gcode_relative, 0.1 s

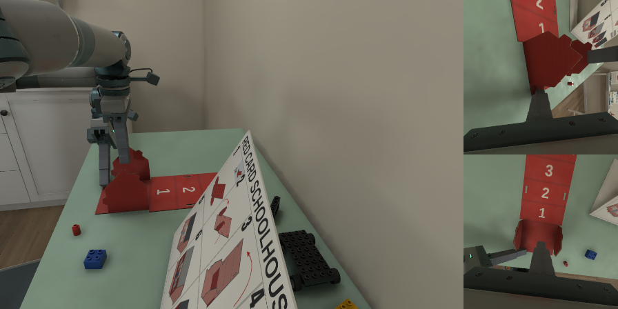R 470 -254 970, 0 -1 -100, -21 -98 1, 0. L 414 -179 867, -15 -70 -70, -15 -68 72, 0. Camera 425 -926 1317, 41 79 -46, 90 -43 5

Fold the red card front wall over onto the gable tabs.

T1 G91 G1 X0.0 Y-0.1 Z0.0
T2 G91 G1 X0.0 Y-0.1 Z0.0
